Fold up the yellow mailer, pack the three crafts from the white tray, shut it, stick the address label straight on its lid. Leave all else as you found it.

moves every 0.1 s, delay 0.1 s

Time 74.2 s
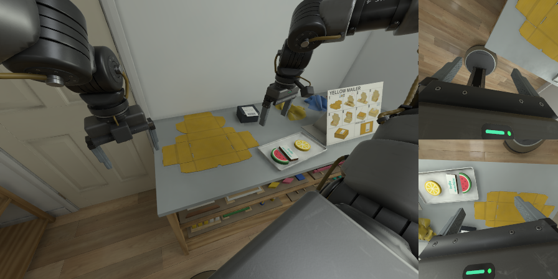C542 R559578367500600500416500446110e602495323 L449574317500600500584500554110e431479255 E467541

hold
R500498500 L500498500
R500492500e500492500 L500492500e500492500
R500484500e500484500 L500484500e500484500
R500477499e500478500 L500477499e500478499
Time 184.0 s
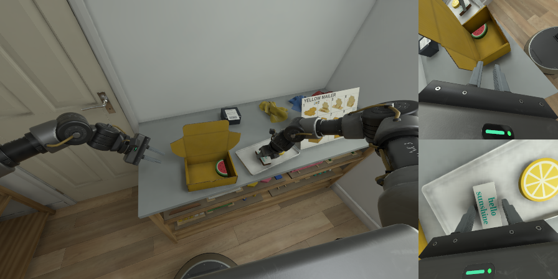C546 R575669379491594533597500526059e617563324 L450625343570571513464550421024e365567284 E489546

hold
hold
R500500499500500500496
hold
hold
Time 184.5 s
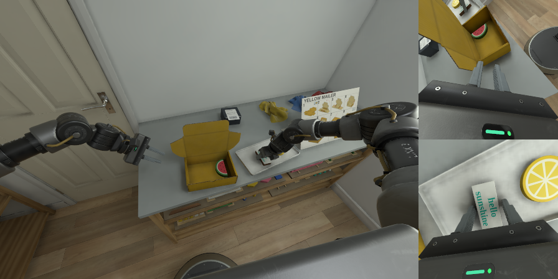C546 R575670379491594533597500526059e617563324 L450625343570571513464550421024e365567284 E489546

R500500500500500500496
hold
R500500500500500500496
hold
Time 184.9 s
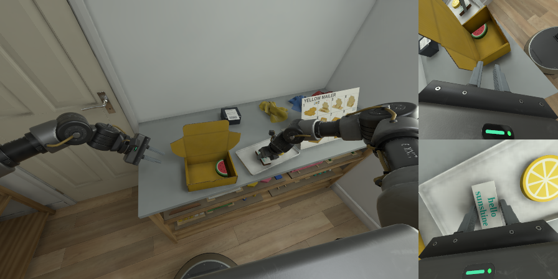C546 R575670379491594533597500526047e617563324 L450625343570571513464550421024e365567284 E489546

R500499500500500500496
hold
R500500500500500500496
hold
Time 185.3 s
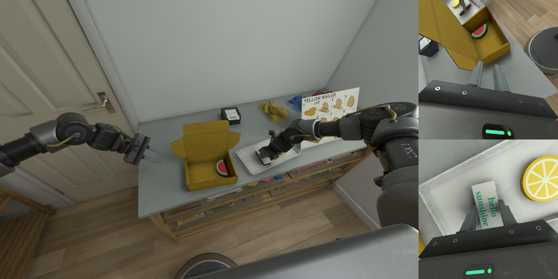C546 R575670379491594533597500526044e617563324 L450625343570571513464550421024e365567284 E489546

R500500500500500500496
R500497500
R500484500
R500469500
R499461500
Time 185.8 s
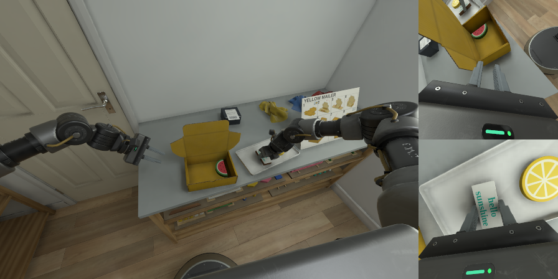C546 R575666379491594533597500526044e618560323 L450625343570571513464550421024e365567284 E489546

R500463499
R500476500
R500490500
hold
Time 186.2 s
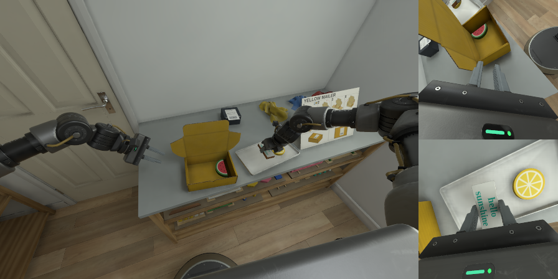C546 R575653379491594533597500526044e621554322 L450625343570571513464550421024e365567284 E489546

hold
hold
hold
hold
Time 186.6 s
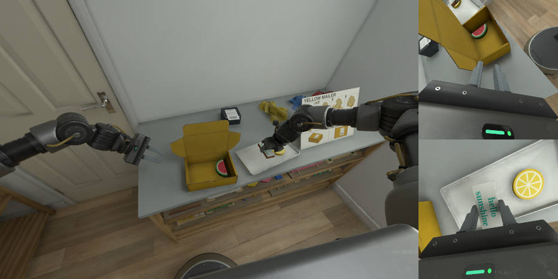C546 R575653379491594533597500526044e621554322 L450625343570571513464550421024e365567284 E489546

R501499499
hold
hold
hold
R487489476500501500500e504491498
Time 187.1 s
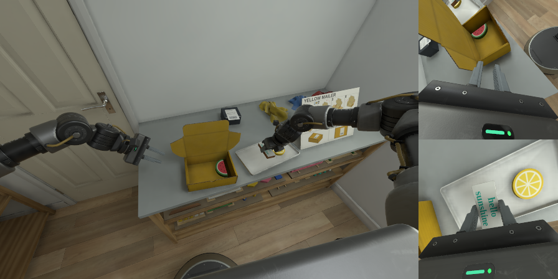C546 R576653378491594533597500526044e621554322 L450625343570571513464550421024e365567284 E489546

R474479453500502500500
R464474443500503500500
R458476447500503500500
R446485463500503500500e459488529
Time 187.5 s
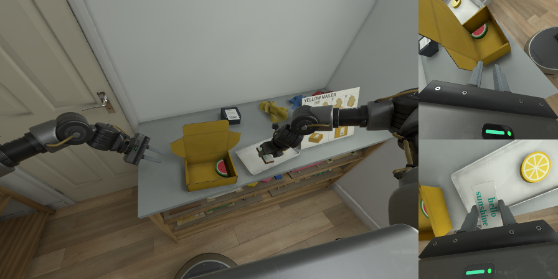C546 R565645361492594534597500523044e620549322 L450624343570571513464550421024e365567284 E489546

R435493478e436489540
R428499489499502499500
R427501494499503500500
R427502497
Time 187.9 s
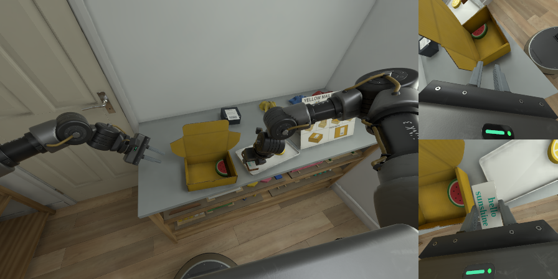C546 R543642353493594534598500520044e600546334 L450625343570571513464550421024e365567284 E489546

R427503499
R429505501e425504510
R428507503
R428507504
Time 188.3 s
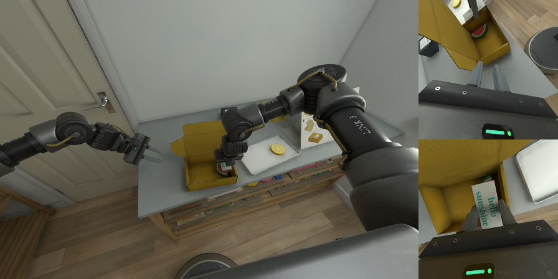C546 R510645352494594533598500518044e561548342 L450625343570571513464550421024e365567284 E489546

R430510502
R448528501
R468546501
R488548502e482535493
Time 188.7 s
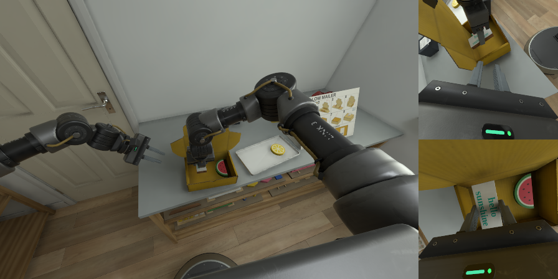C546 R487650353494594533598500518044e543554340 L451625343570571513464550421024e366567284 E489546

R498536502
R502522501
R502514499
R501510499
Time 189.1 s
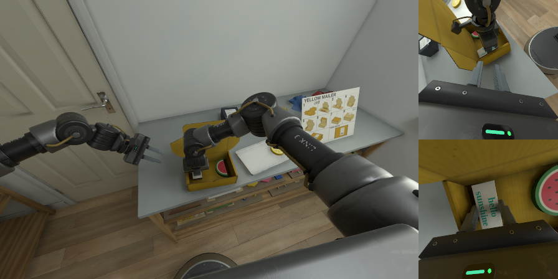C546 R483666353493594533598500518044e537566337 L450625343570571513464550421024e365567284 E489546

R501509500
R500506500
hold
hold
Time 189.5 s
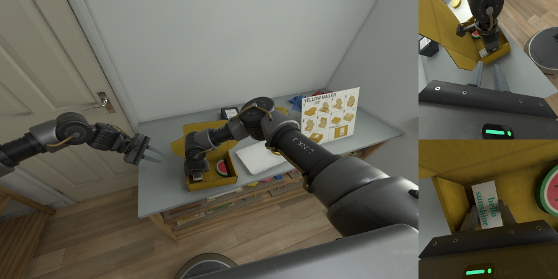C546 R483670353493594533598500518044e537568337 L450625343570571513464550421024e365567284 E489546

hold
R501500500500500500510
R501500500500500500508
hold
hold
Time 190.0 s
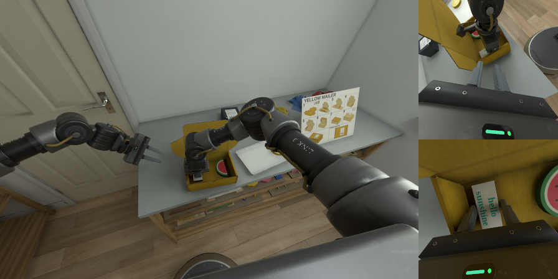C546 R483670353493594533598500518052e537568337 L450625343570571513464550421024e365567284 E489546

R500484500
R500458500
R506439496500499500500
R516437489500498499500e518451507 Le500500500
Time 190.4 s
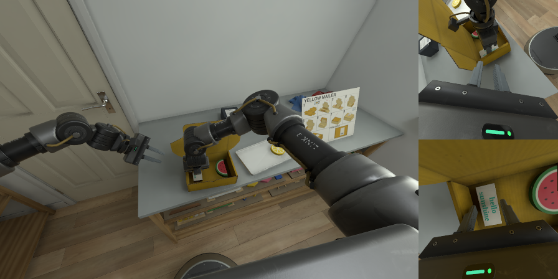C546 R484656353493594534598501519052e540559339 L450625343570571513464550421024e365567284 E489546

R534452489500494499506e534460508
R554475495499489499500e557474508
R569493500498485499510
R574499502498484499500
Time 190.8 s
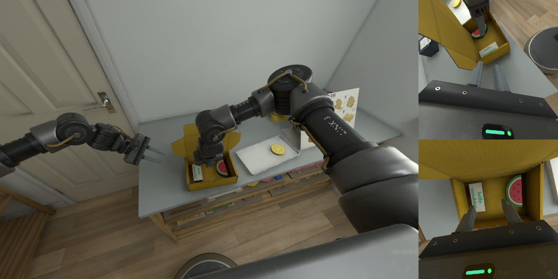C546 R503643351490594532595499532062e561547342 L451625343570570513464550421024e366567284 E489546

R574499502498484499505
R572499501498484499500
R571500502499484498504
R571500504499484498500e580498467
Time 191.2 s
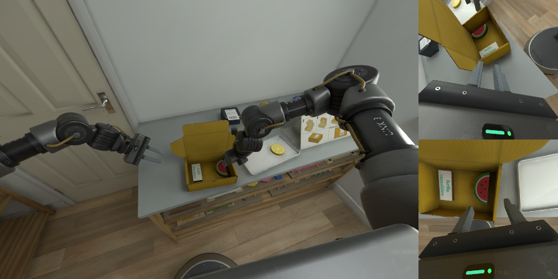C546 R532643352484595528585499553071e597547336 L450625343570571513464550421024e365567284 E489546

R570500506499484499505
R570501510498484499500
R568504517498484499505
R562507529499484499500
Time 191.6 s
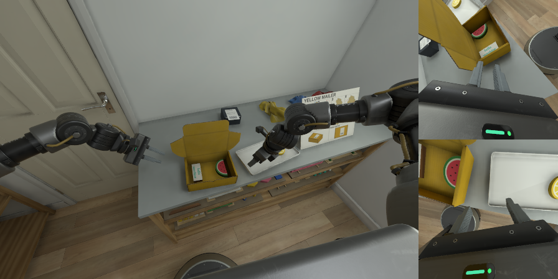C546 R560643356480596521571499570081e623547320 L450625343570571513464550421024e365567284 E489546

R555510539499484499504e516502486
R552512547499484499500e500500500
R549512550499484499505e492508509
R549513550500484499500e484514515
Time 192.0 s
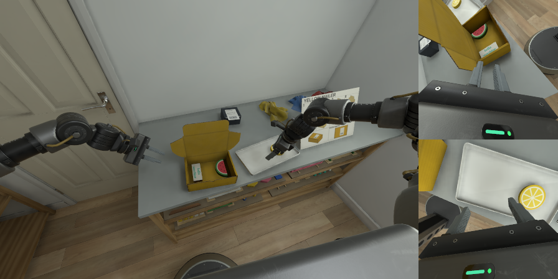C546 R582647374477596515553500585090e626549317 L450625343570571513464550421024e365567284 E489546

R546513546500485499504
R542513542500486499500
R536511537500488498500
R523506526500492498500
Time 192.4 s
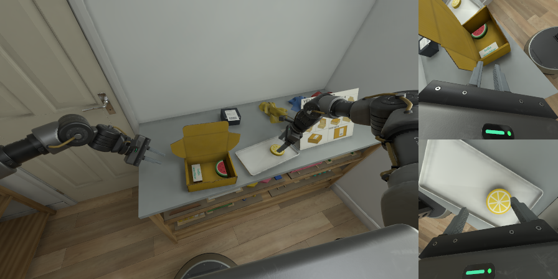C546 R599654391475596509536501593094e613557327 L450626343569571513464550421024e365568284 E489546

hold
hold
R500500499
hold
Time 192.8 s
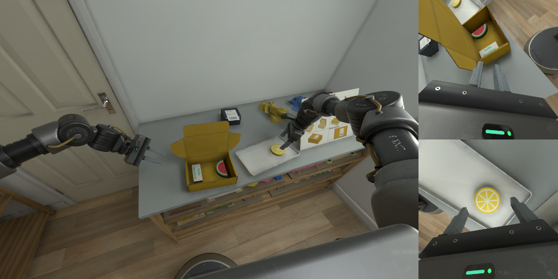C546 R602655394476597508533500594094e609559330 L450626343570571513464550421024e365568284 E489546

hold
hold
hold
hold
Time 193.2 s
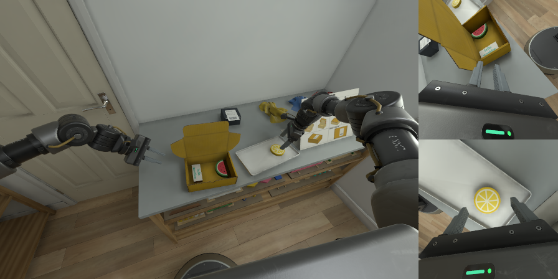C546 R602655394476597508533500594094e609559329 L450626343570571513464550421024e365568284 E489546

R500500500
hold
hold
hold
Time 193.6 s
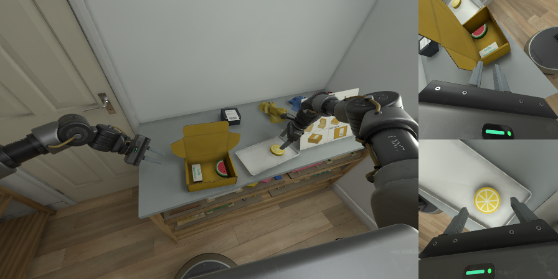C546 R602655394476597508533500594094e608559330 L450626343570571513464550421024e365568284 E489546

hold
R497510498
R495522497
R495529497
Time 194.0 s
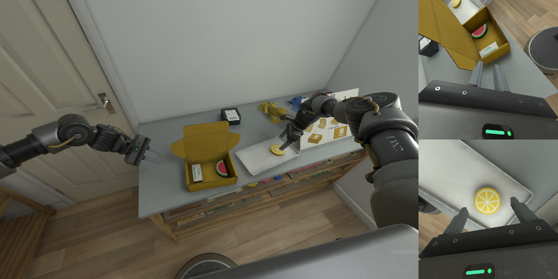C546 R601659394476597508533500594094e608562330 L450626343570571513464550421024e365568284 E489546

R497528499
R499522499
R500516500
R500512500
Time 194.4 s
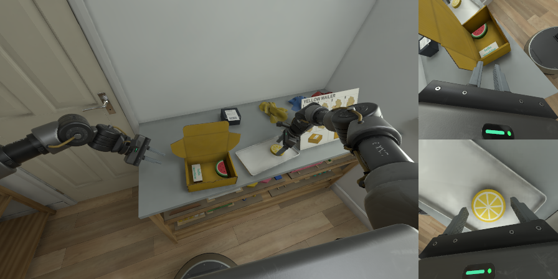C546 R600668393476597508533500594094e604570330 L450626343570571513464550421024e365568284 E489546

R500510500
R501507499
hold
hold
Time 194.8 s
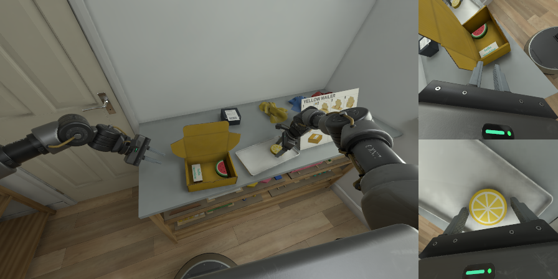C546 R600671393476597508533500594094e603572331 L450626343570571513464550421024e365568284 E489546

R499499500500500500496
hold
hold
hold
R500500500500500500496
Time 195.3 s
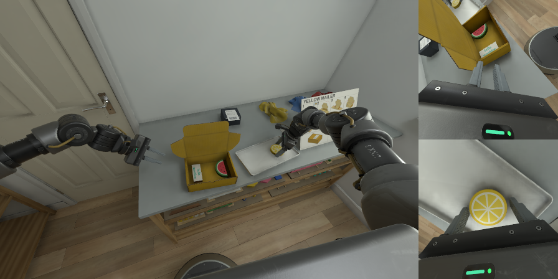C546 R600671393476597508533500594090e603572331 L450626343570571513464550421024e365568284 E489546

hold
R500500500500500500496
hold
R500500500500500500496
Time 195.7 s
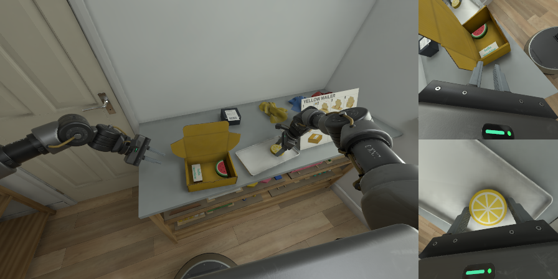C546 R600671393476597508533500594082e602572331 L450626343570571513464550421024e365568284 E489546

hold
R500500499500500500496
hold
R500497500500500500496
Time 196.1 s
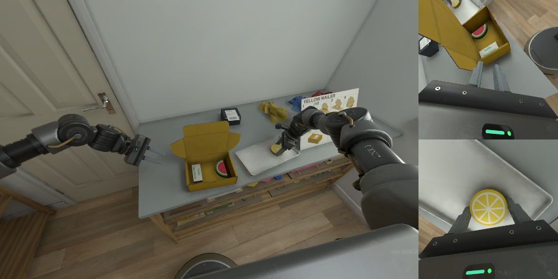C546 R600671393476597508533500594078e603572331 L450626343570571513464550421024e365568284 E489546

R500484500
R500469500
R501459500
R500461499
